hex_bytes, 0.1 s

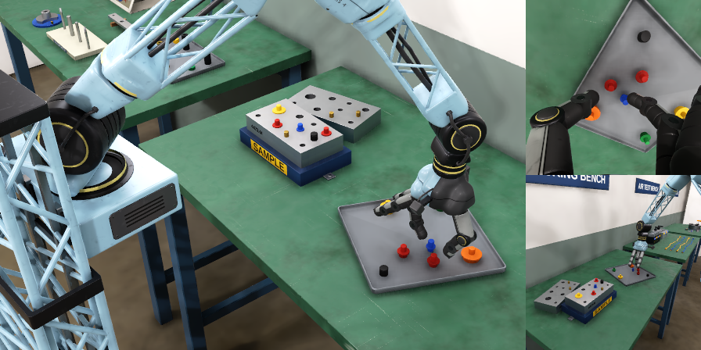R 285 967 1133, -5 100 6, -66 -8 75, 44, tips 0 -35 176, 30 124 158, 0 32 178, -30 124 158. Camera 1040, -4 57 82, 100 6 0

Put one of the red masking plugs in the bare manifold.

80E7F084181B809800BDE80082D8018008008008007CE7F8800800800
